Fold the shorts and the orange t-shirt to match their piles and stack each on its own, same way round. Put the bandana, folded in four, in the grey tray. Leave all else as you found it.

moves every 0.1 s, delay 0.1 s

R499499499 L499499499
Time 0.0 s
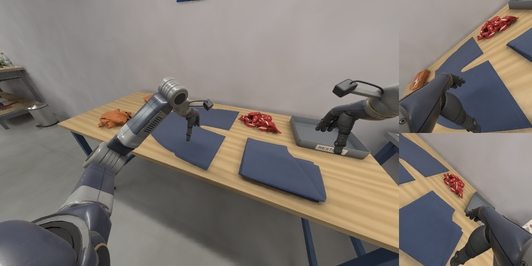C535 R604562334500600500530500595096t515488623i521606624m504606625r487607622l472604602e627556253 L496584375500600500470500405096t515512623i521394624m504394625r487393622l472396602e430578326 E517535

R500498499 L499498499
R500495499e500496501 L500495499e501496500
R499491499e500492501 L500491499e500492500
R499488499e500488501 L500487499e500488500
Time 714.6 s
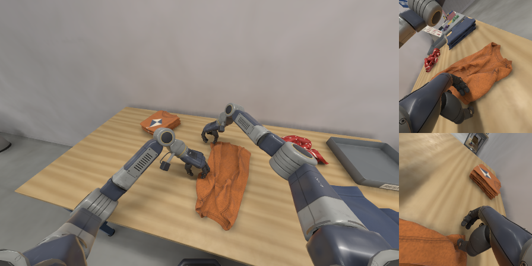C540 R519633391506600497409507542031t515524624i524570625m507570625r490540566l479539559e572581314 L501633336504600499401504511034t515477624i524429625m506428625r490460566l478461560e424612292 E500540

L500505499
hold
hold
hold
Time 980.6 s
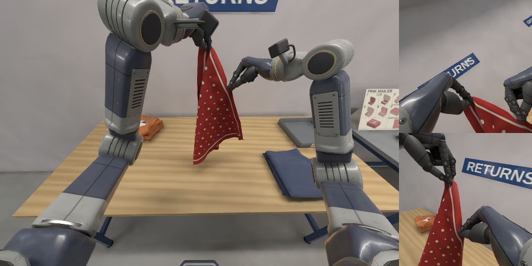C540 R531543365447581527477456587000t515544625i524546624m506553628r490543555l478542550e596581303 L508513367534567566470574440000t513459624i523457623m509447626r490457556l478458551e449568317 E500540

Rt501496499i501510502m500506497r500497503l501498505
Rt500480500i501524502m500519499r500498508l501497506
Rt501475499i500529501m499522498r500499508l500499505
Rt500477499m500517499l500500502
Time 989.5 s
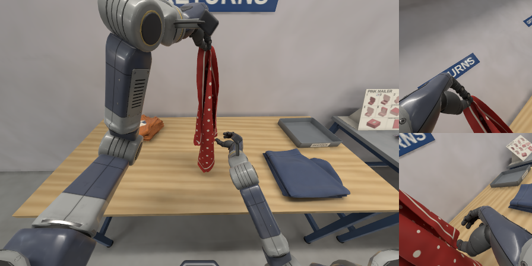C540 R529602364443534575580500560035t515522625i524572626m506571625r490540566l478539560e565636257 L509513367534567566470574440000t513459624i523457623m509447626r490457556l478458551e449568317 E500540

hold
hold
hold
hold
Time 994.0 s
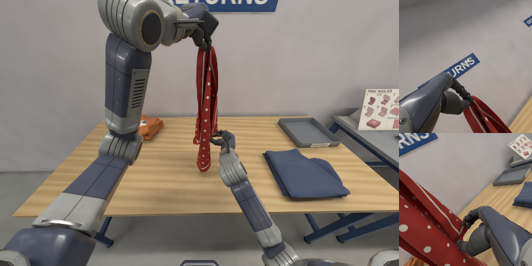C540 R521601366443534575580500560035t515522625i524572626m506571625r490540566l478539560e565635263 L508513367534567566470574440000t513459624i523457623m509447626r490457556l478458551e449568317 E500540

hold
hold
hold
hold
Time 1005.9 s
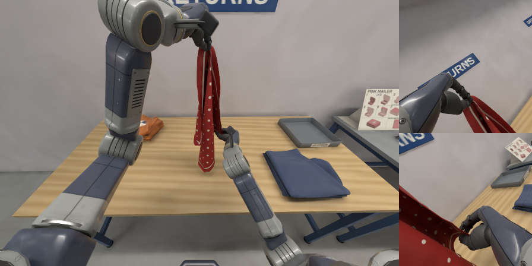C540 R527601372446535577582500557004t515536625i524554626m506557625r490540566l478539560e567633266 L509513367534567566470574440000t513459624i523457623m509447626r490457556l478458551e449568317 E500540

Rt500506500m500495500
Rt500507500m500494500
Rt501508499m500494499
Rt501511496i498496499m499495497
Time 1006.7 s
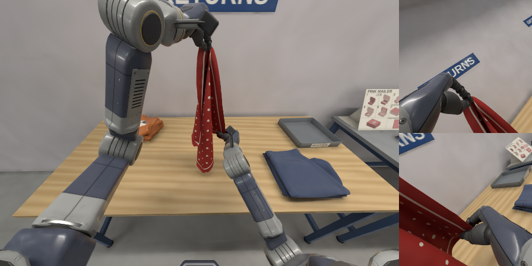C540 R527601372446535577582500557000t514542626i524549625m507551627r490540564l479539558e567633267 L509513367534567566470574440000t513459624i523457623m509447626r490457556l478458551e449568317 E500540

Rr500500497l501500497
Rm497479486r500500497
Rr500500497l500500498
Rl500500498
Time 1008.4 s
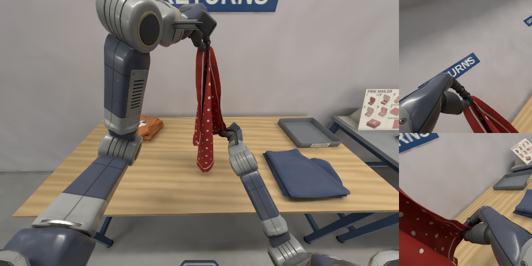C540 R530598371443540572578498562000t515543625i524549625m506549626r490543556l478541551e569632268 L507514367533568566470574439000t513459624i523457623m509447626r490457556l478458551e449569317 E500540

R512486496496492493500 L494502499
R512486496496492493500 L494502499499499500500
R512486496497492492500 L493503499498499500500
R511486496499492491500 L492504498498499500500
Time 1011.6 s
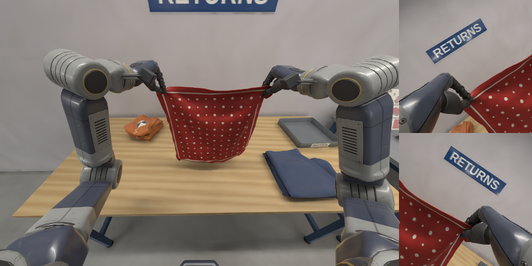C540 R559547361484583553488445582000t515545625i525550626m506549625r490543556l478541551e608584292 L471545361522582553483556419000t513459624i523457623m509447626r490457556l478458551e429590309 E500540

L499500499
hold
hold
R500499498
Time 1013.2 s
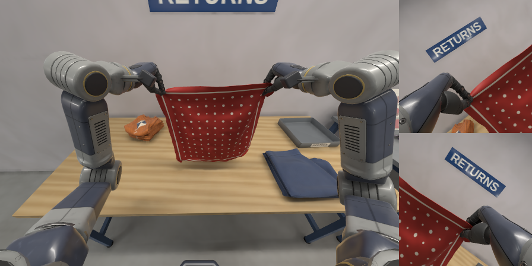C540 R559546361485583554487444582000t515545625i525550626m506548625r490543556l478541551e608583293 L471546361521583552483556419000t513459624i523457623m509447626r490457556l478458551e429591309 E500540

hold
hold
hold
hold
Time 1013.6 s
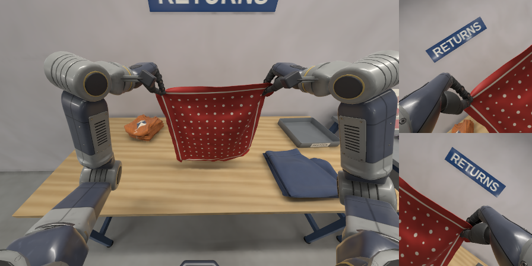C540 R559546361485583554487444582000t515545625i525550626m506548625r490543556l478541551e608583293 L471546361521583552483556419000t513459624i523457623m509447626r490457556l478458551e429591309 E500540

hold
hold
hold
hold
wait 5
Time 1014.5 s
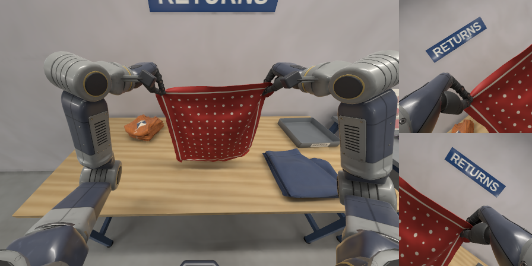C540 R559546361485583554487444582000t516545625i525550626m506548625r490543556l478541551e608583293 L471546361521583552483556419000t513459624i523457623m509447626r490457556l478458551e429591309 E500540

Rm497480487
hold
hold
hold
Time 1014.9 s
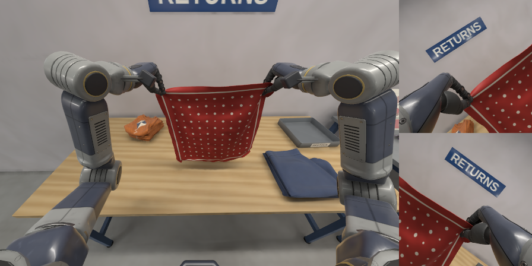C540 R559546361485583554487444582000t516545625i525550626m506548625r490543556l478541551e608583293 L471546361521583552483556419000t513459624i523457623m509447626r490457556l478458551e429591309 E500540

hold
hold
hold
hold
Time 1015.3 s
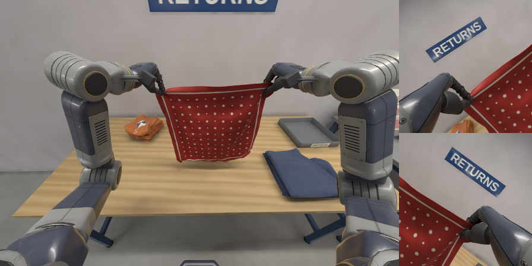C540 R559546361485583554487444582000t516545625i525550626m506548625r490543556l478541551e608583293 L471546361521583552483556419000t513459624i523457623m509447626r490457556l478458551e429591309 E500540

Ri491477488
hold
hold
hold
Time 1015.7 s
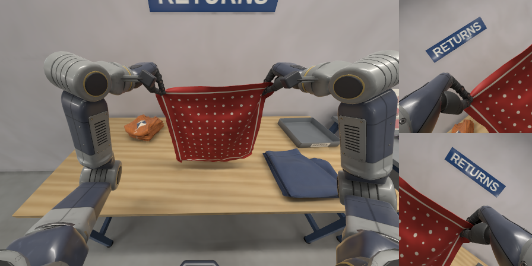C540 R559546361485583554487444582000t516545625i525550626m506547625r490543556l478541551e608583293 L471546361521583552483556419000t513459624i523457623m509447626r490457556l478458551e429591309 E500540

hold
hold
hold
hold
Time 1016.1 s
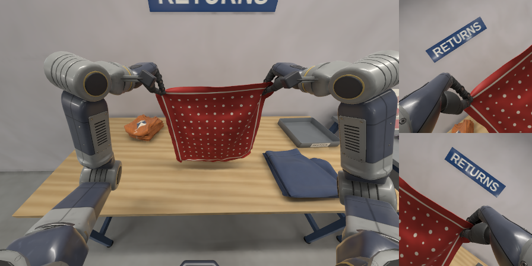C540 R559546361485583554487444582000t516545625i525550626m506547625r490543556l478541551e608583293 L471546361521583552483556419000t513459624i523457623m509447626r490457556l478458551e429591309 E500540

hold
hold
hold
hold
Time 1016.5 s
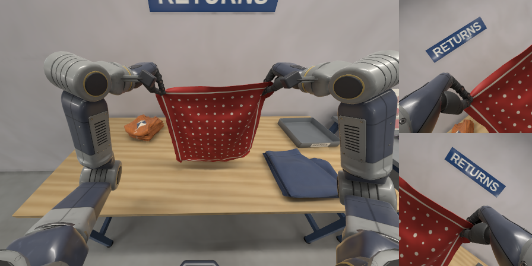C540 R559546361485583554487444582000t517545625i525550626m506547625r490543556l478541551e608583293 L471546361521583552483556419000t513459624i523457623m509447626r490457556l478458551e429591309 E500540

hold
hold
hold
hold
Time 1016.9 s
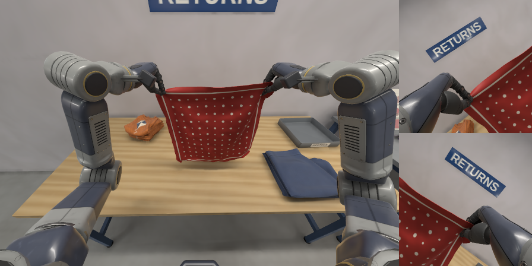C540 R559546361485583554487444582000t517545625i525550626m506547625r490543556l478541551e608583293 L471546361521583552483556419000t513459624i523457623m509447626r490457556l478458551e429591309 E500540

hold
hold
hold
hold
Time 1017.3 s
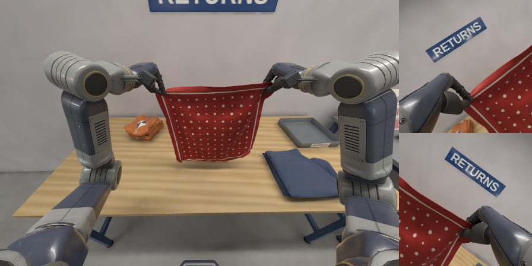C540 R559546361485583554487444582000t517545625i525550626m506547625r490543556l478541551e608583293 L471546361521583552483556419000t513459624i523457623m509447626r490457556l478458551e429591309 E500540

hold
hold
hold
hold
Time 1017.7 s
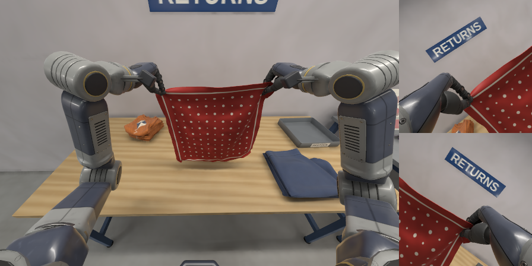C540 R559546361485583554487444582000t517545625i525551626m506547625r490543556l478541551e608583293 L471546361521583552483556419000t513459624i523457623m509447626r490457556l478458551e429591309 E500540

hold
hold
hold
hold
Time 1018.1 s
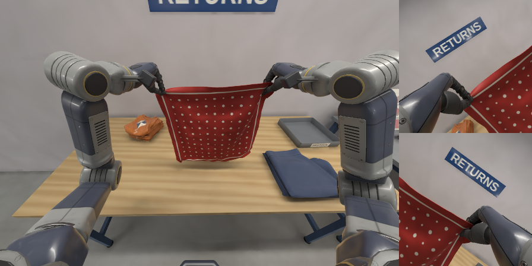C540 R559546361485583554487444582000t517545625i525551626m506547625r490543556l478541551e608583293 L471546361521583552483556419000t513459624i523457623m509447626r490457556l478458551e429591309 E500540

hold
hold
hold
hold
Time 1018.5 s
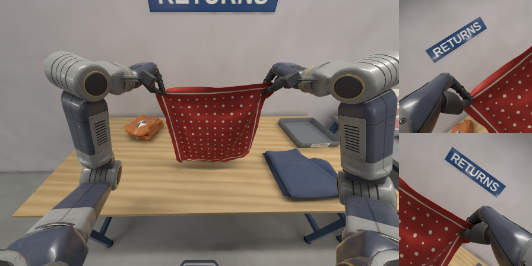C540 R559546361485583554487444582000t517545625i525551626m506547625r490543556l478541551e608583293 L471546361521583552483556419000t513459624i523457623m509447626r490457556l478458551e429591309 E500540

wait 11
R499501495499499500500 L499499495499500500500
R500503491498499500500 L499500491498500501500
R500505487497500499500 L499500486497500501500
R500508484496500499500 L499501484496500502500
R499509485496500499500 L499503485496500502500
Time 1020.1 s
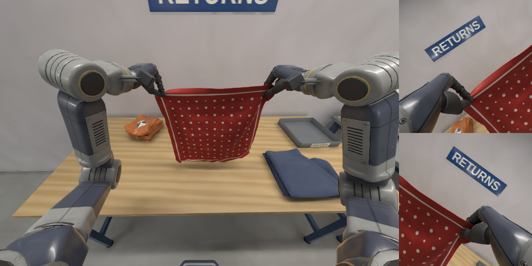C540 R559547358485584552487447583000t517545625i526551626m506547625r490543556l478541551e609583292 L471546358520584550483553417000t513458624i523457623m509447626r490457556l478458551e429589309 E500540

R499510487495499499500e504500495 L500504486496500502500e496495501
R499512489495499498500 L500506489496500502500e493495499
R500513491496500498500 L499508491496500502500e492497498
R499515493496500499500 L499512493496500501500e488501495
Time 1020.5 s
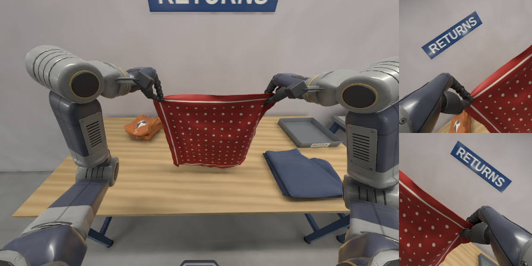C540 R559552352487588546485452587000t517545625i526551626m506547625r490543556l478541551e611584290 L471548353517588545481548414000t513458624i523457623m509447626r490457556l478458551e427587309 E500540

R499516493496500500500 L499516494496500501500e484504492
R499516495496500500500 L499517495496500501500e483505491
R499515497497500499500 L499517496497500501500e484505491
R499513500 L499514499498500500500e487506491
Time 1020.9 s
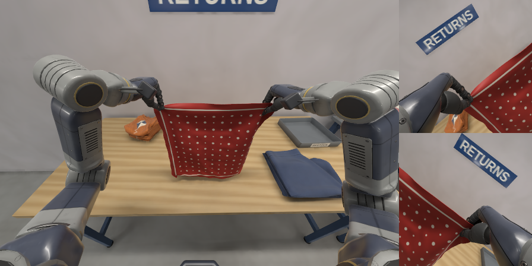C540 R559560350488590541485458589000t517545625i526551626m506547625r490543556l478541551e611588288 L471555350516590540480542411000t513458624i523457623m509447626r490457556l478458551e421588306 E500540

R500511503499500500500 L500511503e492507493
R500510507 L500510507e496508494
R500509510 L500510511
R500508513 L499508514
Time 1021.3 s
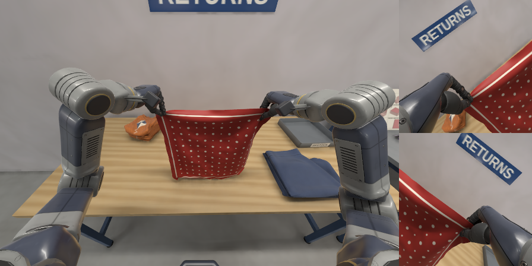C540 R559565352488591539485459590000t517545625i526551626m506546625r490543556l478541551e610592286 L471561352515591538480540411000t513458624i523457623m509447626r490457556l478458551e417591303 E500540

R499508515 L499508515
R500508517 L499508516
R500508518 L500507517
R499507518 L500507518
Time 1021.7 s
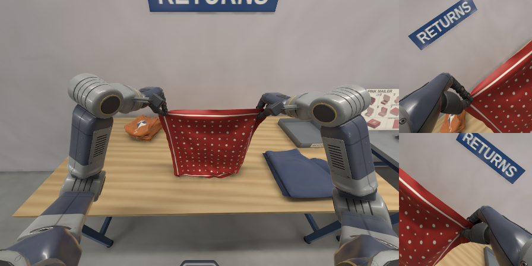C540 R559569358488591539484460590000t517545625i526551626m506546625r490543556l478541551e608595287 L471565359515591538480540411000t513458624i523457623m509447626r490457556l478458551e418594302 E500540

R500507518 L500508518
R500507517 L500508517
R499507516 L500507516
R499507514 L500507515e507507500
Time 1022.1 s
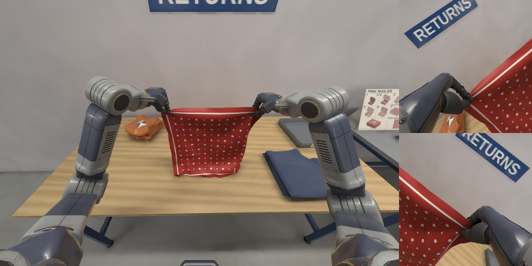C540 R559573367488591539485460590000t517545625i526551626m506546625r490543556l478541551e606596288 L471568367515591538480540411000t513458624i523457623m509447626r490457556l478458551e419596302 E500540

R500508513501500500500 L499508514501500500500
R500507513 L499508514
R499507513501500500500 L500507514501500500500
R499507513501500500500e498501501 L500507514
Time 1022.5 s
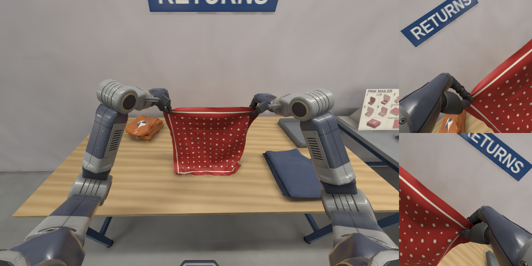C540 R559576374488591539484459590000t517545625i526551626m506546625r490543556l478541551e604597289 L471572374515591538480541411000t513458624i523457623m509447626r490457556l478458551e421598301 E500540

R500507514 L499507514
R501507514501500500500 L499507514501500500500
R500508513 L500508514
R500507513501500500500 L500508514502500499500
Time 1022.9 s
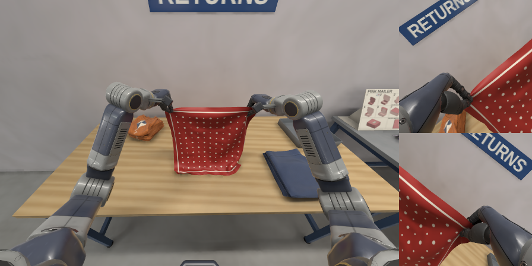C540 R559580380488591540484458590000t517545625i526551626m506546625r490543556l478541551e602598290 L471575381515591539480541411000t513458624i523457623m509447626r490457556l478458551e423599301 E500540

R499507513 L500507514
R500508513501500500500 L499507514
R500508513 L499508514
R500507512501500500500 L500508513
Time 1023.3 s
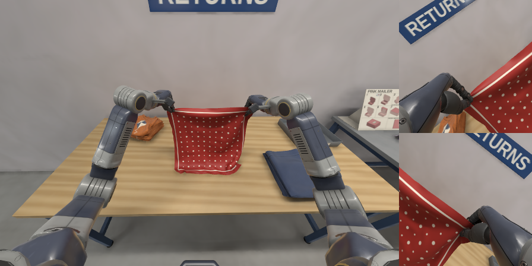C540 R559584387488591541484458589000t517545625i526551626m506546625r490543556l478541551e601599291 L471579388516590540480543412000t513458624i523457623m509447626r490457556l478458551e424600301 E500540

R500508512 L500508513501499500500
R500508512502500501500 L500508513502499500500
R499509512 L500509512502500500500
R499509512502500500500 L499510512
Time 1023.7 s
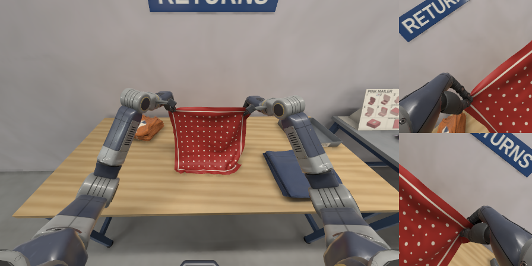C540 R559588393488590542484456589000t517545625i526551626m506546625r490543556l478541551e598600292 L471583394516590541481544412000t513458624i523457623m509447626r490457556l478458551e426601302 E500540

R499509511502500500500 L499510512502500499500
R500510511502500500500 L500510512503500499500
R500510511502500501500 L500510512
R500510511502501501500e497502502 L499510512502500500500
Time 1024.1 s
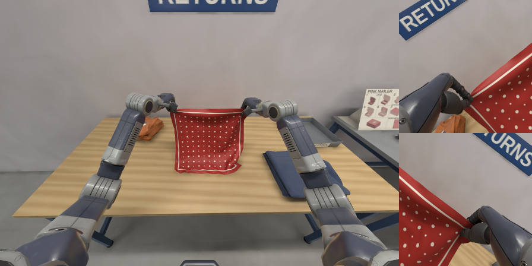C540 R559592398487589544484454588000t517545625i526551626m506546625r490543556l478541551e596601293 L471588400517588544481546413000t513458624i523457623m509447626r490457556l478458551e427602301 E500540

R500510511503501500500e498501502 L499510512502500499500e500500500
R500511511 L500511511502500499500
R500511510502500500500 L499510511502500500500
R500509508 L500510508502500500500
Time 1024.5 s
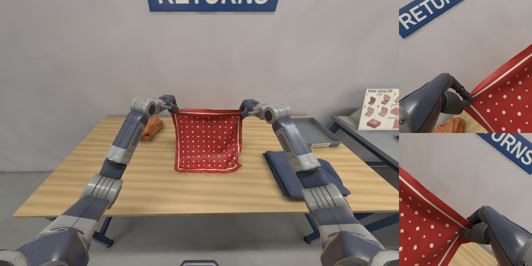C540 R559597404487588547485452586000t517545625i526551626m506546625r490543556l478541551e595602293 L471592406517587546481548415000t513458624i523457623m509447626r490457556l478458551e428602301 E500540

R500506505501500501500 L500506505
R500502502 L500502502
R500499499501500500500
hold
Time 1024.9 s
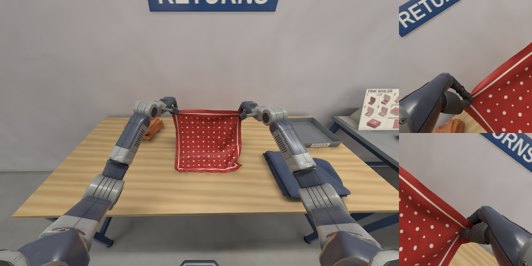C540 R559600407486587548485451586000t517545625i526551626m506546625r490543556l478541551e594603293 L471596409517587547481550415000t513458624i523457623m509447626r490457556l478458551e429603301 E500540

hold
hold
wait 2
R499499499
hold
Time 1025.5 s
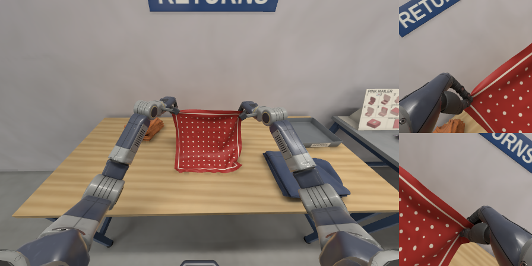C540 R559600407487587548485450585000t517545625i526551626m506546625r490543556l478541551e594603293 L471595410517586547481550415000t513458624i523457623m509447626r490457556l478458551e429603301 E500540

hold
hold
hold
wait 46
R500495496500501500500 L499497495
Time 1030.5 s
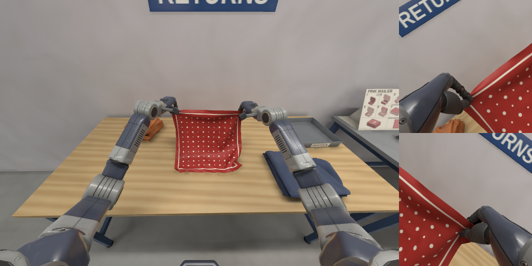C540 R559600407487587548485450585000t517545625i526551626m506546625r490543556l478541551e594603293 L471595410517586547481550415000t513458624i523457623m509447626r490457556l478458551e429603301 E500540

R500492492500502500500 L499493491
R500488489499503500500 L499489487499500500500
R499486486499504500500 L499486483
R499485485499504500500 L499485482499500500500
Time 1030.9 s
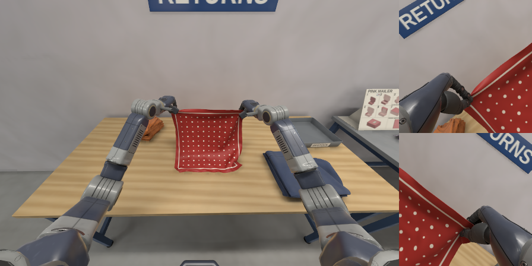C540 R559597404488587548488451586000t517545625i526551626m506546625r490543556l478541551e594603293 L471592406517587547481549415000t513458624i523457623m509446626r490457556l478458551e428603301 E500540

R499486484499504500500 L499486482
R499486484498505500500 L499486482499499500500
R500485484498505500500 L499486482498499500500
R499485484499504500500 L499486482
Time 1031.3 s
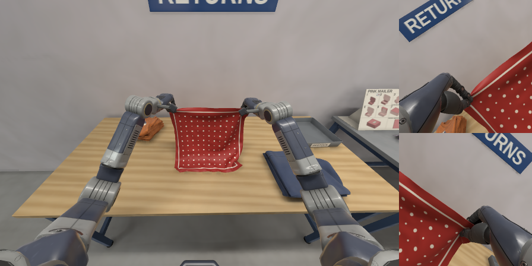C540 R559591397492588547495452588000t517545625i526551626m506546625r490543556l478541551e595603293 L470586398517587546482548414000t513458624i523457623m509446626r490457556l478458551e426604300 E500540

R500486484499503499500 L499486482
R500486483499503499500 L499487482499501501500
R500486482499503500500 L500487481
R500487481e505495499 L500487481499500500500
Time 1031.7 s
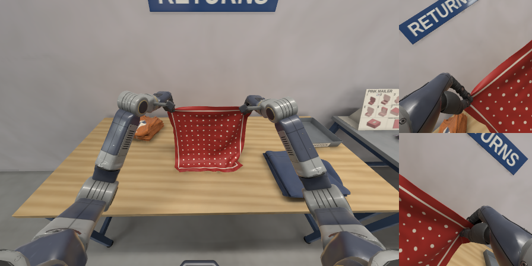C540 R559585391495588547499453588000t517545625i526551626m506546625r490543556l478541551e596602293 L470581391516588544481547414000t513458624i523457623m509446627r490457556l478458551e425603300 E500540

R499488481499502500500e506495499 L500487481
R499488481499502500500 L500487481499500500500
R499487481499502500500 L499487481e494494502
R499486481499502500500 L499487481
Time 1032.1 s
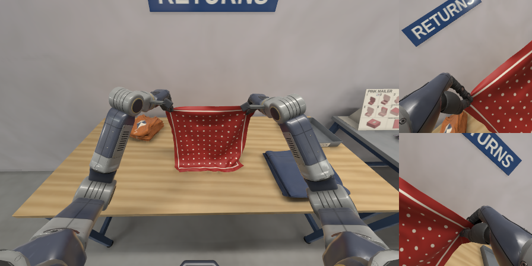C540 R559580383496589546501454589000t517545625i526551626m506546625r490543556l478541551e598600292 L470575383517589543482546413000t513458624i523457623m509446627r490457556l478458551e424602300 E500540

R499487480499502500500 L500487481499500500500
R500487480499502500500 L500487481
R500487481499502500500 L500487481499500501500
R500486482499502500500 L500486482
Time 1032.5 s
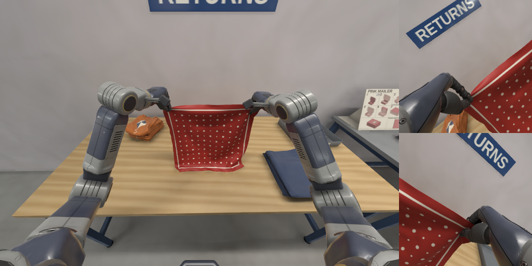C540 R559574375497589545504455589000t517545625i526551626m506546625r490543556l478541551e599598293 L470570375516589543482545413000t513458624i523457623m509446627r490457556l478458551e422600301 E500540

R499486482499502500500 L500486482499500500500
R499486482499502500500 L499486482
R499485482500502500500 L499485483
R499484483500502500500e504487504 L500485483
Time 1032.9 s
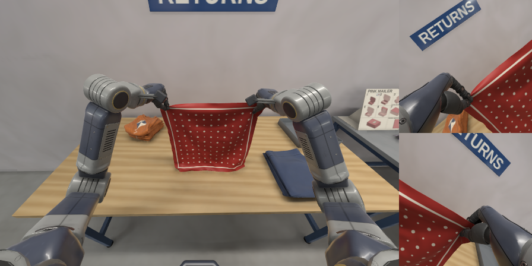C540 R559568367499590544507456590000t517545625i526552626m506546625r490543556l478541551e600595294 L470564368516589542482544412000t513458624i523457623m509446627r490457556l478458551e421596302 E500540

R500485483500502500500 L500485483
R500484483500502500500 L500484483
R499484484499502500500 L500484483
R499484484499502500500 L500484484
